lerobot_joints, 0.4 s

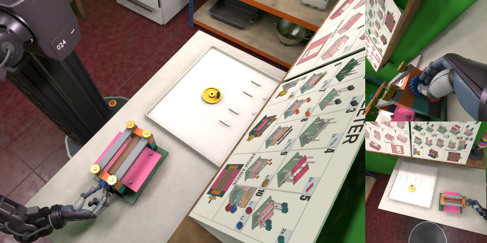R joints 13 82 -56 78 25 58 139, 409 -365 88, 17 99 -1, 97 -17 -18, 7, tips 14 31 103, 20 50 104, 5 52 104, -8 34 55, -18 33 50. Torso joints 612. Base. Camera 717 -425 802, -22 43 -88, 92 38 -4
{"j1.pos": 12.6, "j2.pos": 81.7, "j3.pos": -55.8, "j4.pos": 78.0, "j5.pos": 24.6, "j6.pos": 57.7, "j7.pos": 139.3, "grip.pos": 9, "thumb_x.pos": 13.7, "thumb_y.pos": 30.9, "thumb_z.pos": 103.1, "index_x.pos": 19.5, "index_y.pos": 50.3, "index_z.pos": 104.2, "middle_x.pos": 5.4, "middle_y.pos": 51.7, "middle_z.pos": 104.4, "ring_x.pos": -8.3, "ring_y.pos": 34.0, "ring_z.pos": 55.4, "little_x.pos": -18.1, "little_y.pos": 33.1, "little_z.pos": 49.9, "t1.pos": 612.1, "forward.pos": 0.0, "left.pos": 0.0, "turn_left.pos": 0.0}

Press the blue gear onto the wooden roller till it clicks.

{"j1.pos": 12.8, "j2.pos": 81.3, "j3.pos": -55.9, "j4.pos": 76.3, "j5.pos": 23.7, "j6.pos": 59.3, "j7.pos": 140.1, "grip.pos": 29, "thumb_x.pos": 11.6, "thumb_y.pos": 18.7, "thumb_z.pos": 106.1, "index_x.pos": 20.3, "index_y.pos": 57.1, "index_z.pos": 106.4, "middle_x.pos": 5.5, "middle_y.pos": 54.4, "middle_z.pos": 106.5, "ring_x.pos": -8.3, "ring_y.pos": 34.0, "ring_z.pos": 55.5, "little_x.pos": -17.7, "little_y.pos": 33.2, "little_z.pos": 50.3, "t1.pos": 612.1, "forward.pos": 0.1, "left.pos": 0.4, "turn_left.pos": 0.2}
